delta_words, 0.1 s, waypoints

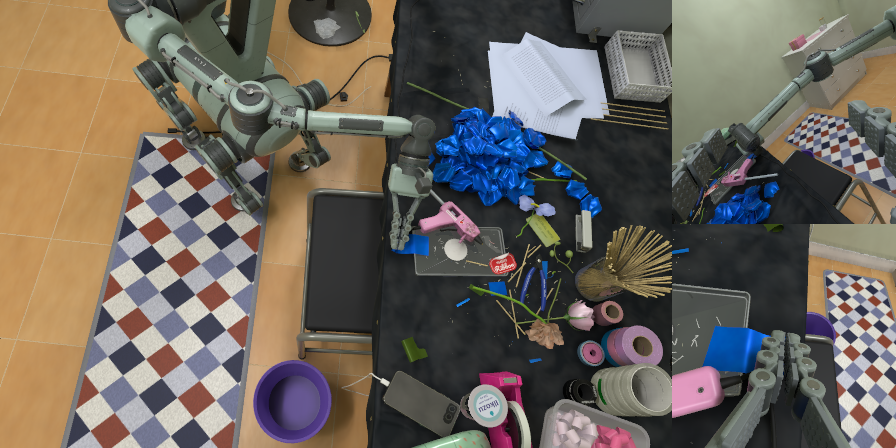R 189 963 352, -11 64 -76, -99 0 14, 1. L 226 698 856, -61 7 -79, -74 32 60, 116. Camera 1703, 5 93 37, 100 -5 0

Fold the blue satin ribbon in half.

R right 1 down 4 away 1 tipaway 0 close 1 L right 0
